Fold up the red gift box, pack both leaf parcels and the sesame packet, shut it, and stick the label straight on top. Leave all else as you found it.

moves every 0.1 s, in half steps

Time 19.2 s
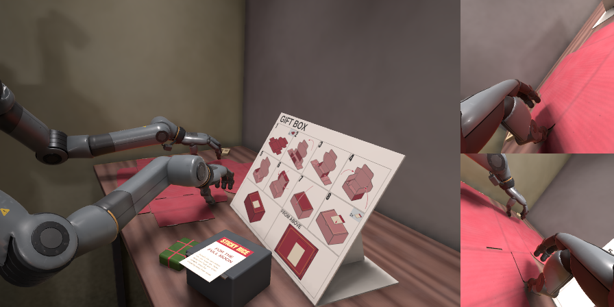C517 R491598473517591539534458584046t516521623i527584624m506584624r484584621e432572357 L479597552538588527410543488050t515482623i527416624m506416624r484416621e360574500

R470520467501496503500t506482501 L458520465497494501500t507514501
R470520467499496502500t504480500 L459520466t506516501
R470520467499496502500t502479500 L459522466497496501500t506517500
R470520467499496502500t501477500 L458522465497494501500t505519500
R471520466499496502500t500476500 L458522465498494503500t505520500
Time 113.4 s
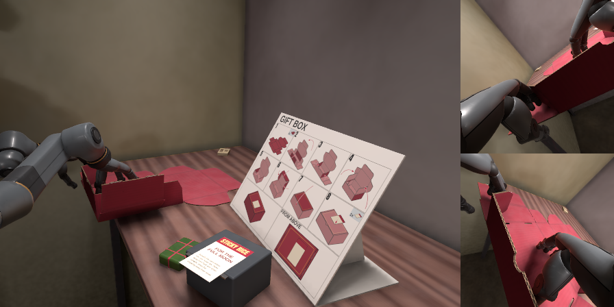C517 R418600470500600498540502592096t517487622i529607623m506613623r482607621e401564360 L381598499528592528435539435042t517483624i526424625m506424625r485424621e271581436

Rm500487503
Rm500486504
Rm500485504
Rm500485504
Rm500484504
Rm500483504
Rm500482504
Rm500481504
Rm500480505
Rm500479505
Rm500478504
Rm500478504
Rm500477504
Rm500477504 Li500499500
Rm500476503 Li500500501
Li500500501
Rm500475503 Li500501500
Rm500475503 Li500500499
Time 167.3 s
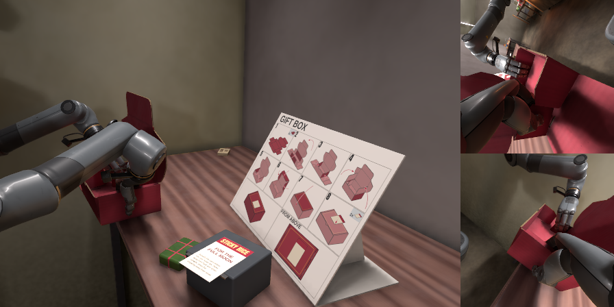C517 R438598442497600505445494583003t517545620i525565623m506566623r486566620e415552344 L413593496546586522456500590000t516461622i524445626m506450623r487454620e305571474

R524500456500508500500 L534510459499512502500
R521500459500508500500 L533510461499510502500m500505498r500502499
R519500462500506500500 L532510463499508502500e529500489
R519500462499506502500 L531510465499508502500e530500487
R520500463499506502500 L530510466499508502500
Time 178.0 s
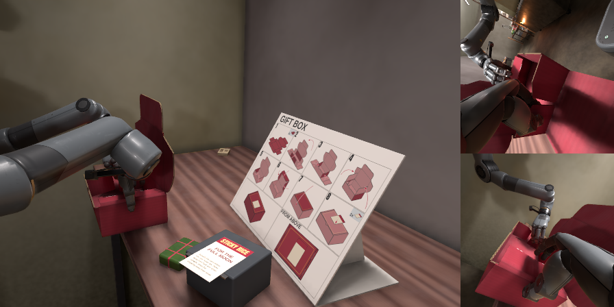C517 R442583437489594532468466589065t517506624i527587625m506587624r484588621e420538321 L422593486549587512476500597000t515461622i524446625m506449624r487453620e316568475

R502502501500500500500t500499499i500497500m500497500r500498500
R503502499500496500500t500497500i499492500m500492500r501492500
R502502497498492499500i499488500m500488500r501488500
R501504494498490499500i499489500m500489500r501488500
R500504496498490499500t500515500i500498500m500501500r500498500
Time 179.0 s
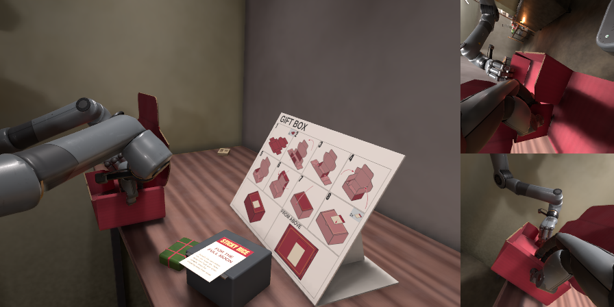C517 R443585433486595527456469584012t519538619i525565623m506569622r485578621e420538324 L422593487549587512476500597000t516462622i524445625m506451623r488456619e316568475

R499502502498492499500t499508499i499489498m500491500r501488500
R498506503488494493500t498499501i500494499m500498501r501487500
R497508505479498488500t498495502i500499500m500502501
R499510506476500486500t498494501i500501500m500504501e514472519
R499516506474500485500t498498501i500499500m500499501r500498500
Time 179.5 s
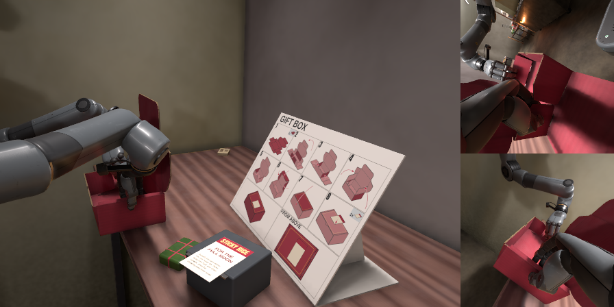C517 R443586434492599515451483586018t517530622i525564624m506566623r486565621e423535328 L422593487549587512476500597000t516462622i524446625m506450624r488455619e316567475

R497528505474500485500t499499500i500499500r500496500
R497540505476500486500m500498500
R498544503481500489500t500500501i500500501
R500542500486500492500m500501500
R502528497491500495500t501500500
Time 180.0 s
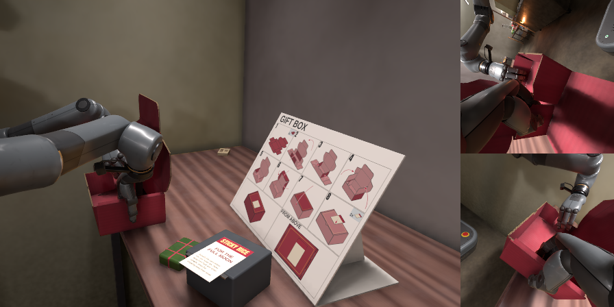C517 R442596434503600494450507587022t516526624i525565625m506565624r486562621e424533335 L422593487549587512476500597000t516462622i524446625m506450624r488454620e316567475

Ri500500499r500499500
hold
Rt501501500 Lt500477491m500504498
Rt501505499i500498500m500499500
R502508497498502499500t502518496i499491498m500496499r500497499
R500510496t504532488i499483495m500491497r500495498
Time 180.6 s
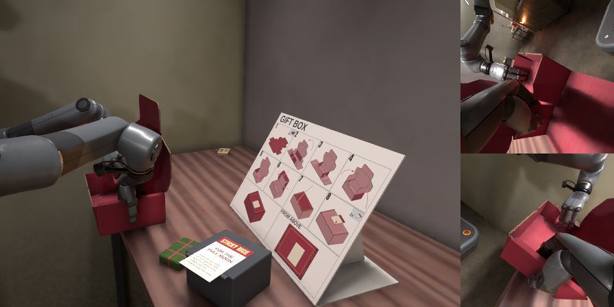C517 R442596434505600493451508587020t517528623i525564624m506565624r486562621e424533335 L422593487549587512476500597000t515462623i524446625m506450624r488454620e316567475

R500512496496502500500t505540482i498478492m500489496r500494498
R499512497496502500500t506537482i498480492r500494498
R497514498496502500500t506535483i498479491m500490496
R497516498496502500500r500494498
hold
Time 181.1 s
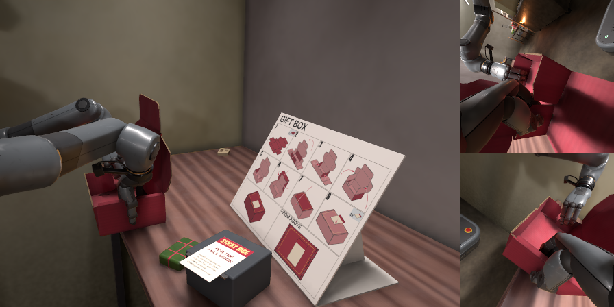C517 R443597433506599490453512587010t516534622i525560623m506561623r486560621e424533335 L422593487549587512476500597000t515462623i524446625m506450624r488454620e316567475

R497516496
R498518495
hold
R498518495
hold
R499518493508500507500
R500516491517500511500
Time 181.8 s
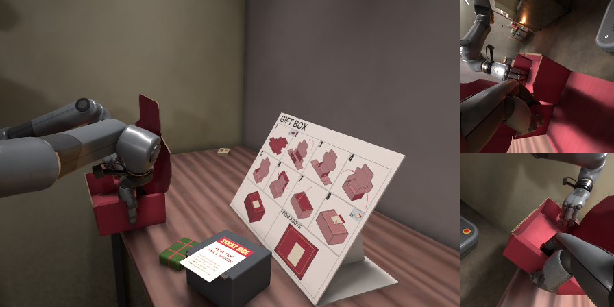C517 R443597433504600494452507588009t516535621i525560623m506560623r486560621e424533334 L422593487549586512476500597000t515462623i524446625m506450624r487454620e316567475

R500516491520500513500
R500514491520500513500
R501514494513502510500t508532484m500490495
hold
R497514496501500503500t507530485m500489495r500492497
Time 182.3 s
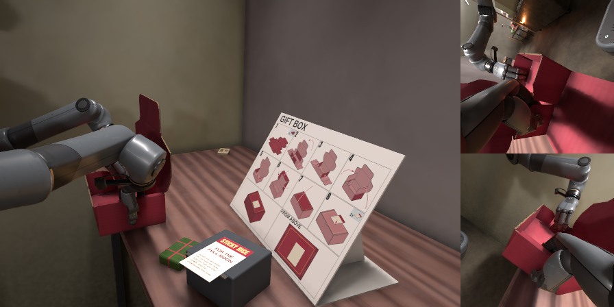C517 R443597432498600506452494588008t516537621i525561624m506561623r486561621e422536330 L422593487549586512476500597000t515462623i524446625m506450624r488454620e316567475

hold
hold
R497512496504500505500
R498512495510500508500
R498512495513502510500
R500512496511502509500t508529486i498478490
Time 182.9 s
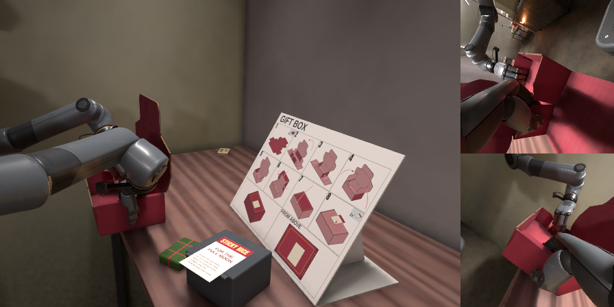C517 R443597432494599512453487587007t516537620i525561624m506561624r486561621e421538328 L422593487549587512476500597000t515462623i524446625m506450624r488454620e316567475

R499510497509500505500 Lt501477490i499518492r500503498
R498510499503500502500
Rt507528487m500488494e501498498
hold
hold
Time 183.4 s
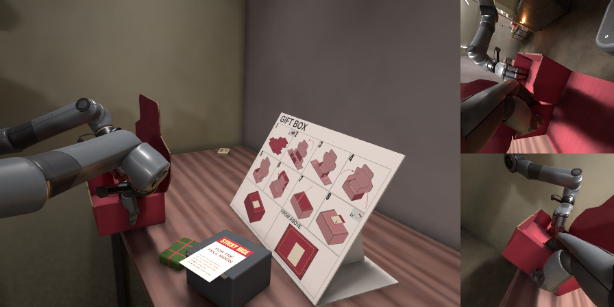C517 R443597432493599515453484587007t516538620i525561624m506561624r486561621e421538327 L422593487549587512476500597000t515462623i524446625m506450624r488454619e316567475

R499510497506502506500
R499510497511502509500
R499510497514500508500
R499510497512500507500t507527488r500491496
R499510497508502507500
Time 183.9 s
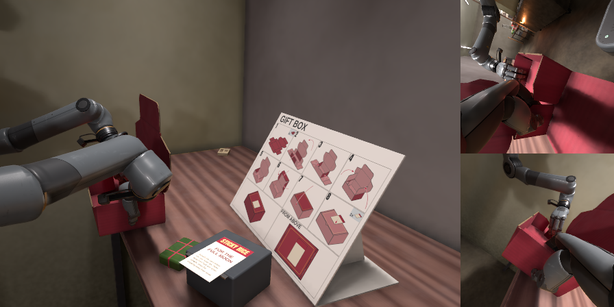C517 R443598431489597522453475585007t516538620i525561624m506562624r486561621e420541326 L422593487549587512476500597000t515461623i524446625m506450624r487454619e316567475

R498508499
Rt507525489m500487493
hold
R497508501500500500500t506519493i499483493m500490495r500493497
R496510503490500494500t502507498i500494498m500497499r500497499
R494512506478500490500t500501500i500499500m500499500r500499500
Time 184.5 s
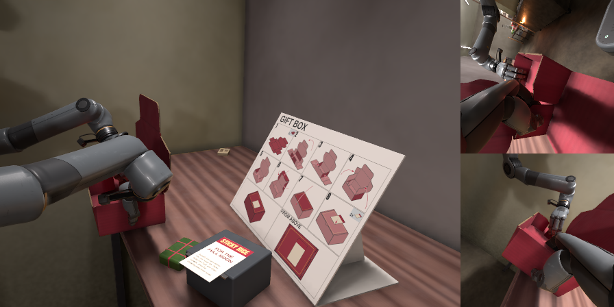C517 R443598431490598520453478585008t516538620i525562624m506562624r486562621e420540327 L422593487549587512476500597000t515462623i524446625m506450624r487454619e316567475

R493516508471502486500t500501500i500499500m500499500r500499500
R493518508469502485500r500499500
R494516506469502485500t501497502m500499500
R497512505474500485500t502502501i500497499r500498499
R498510503484500491500t502508499i500495498m500498499
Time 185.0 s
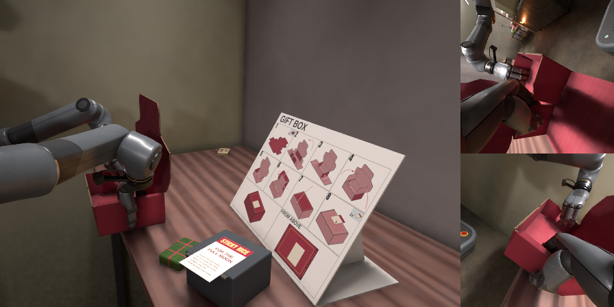C517 R442600433504600494452507588015t516531623i525563625m506563625r486562621e424535334 L422593487549587512476500597000t515461623i524446625m506450624r487454620e316567475

hold
R501504498498500499500t501508498i500497499r500500501
Rt501506499i500498500m500499500r500501500
Rr500499500
Rt501509497i500496499
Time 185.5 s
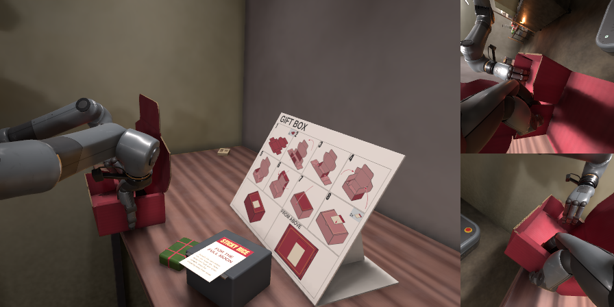C517 R442600432506599490453511587013t516533623i525562624m506562624r486562621e424534335 L422593487549587512476500597000t515461623i524446625m506450624r487454619e316567475

Rt503522491i499490497m500495498r500496499
R501504498t505535482i499482493m500490496r500494498
Rt506538479i498480491m500489495
Rt506534481i498481492r500495498
Rt506534481m500491497
R501502503
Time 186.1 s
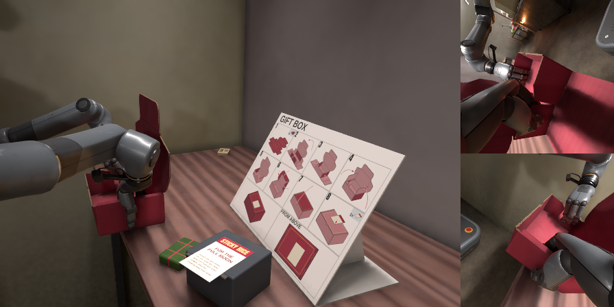C517 R443600432506599490453511587003t516538621i525558623m506559623r486558620e424534334 L422593487549587512476500597000t515461623i524446625m506450624r488454619e316567475

R502502501e502496501
R502502501502500501500e501496498
R503500499509500505500e499502490
R504500497516500509500
R504500497519500511500
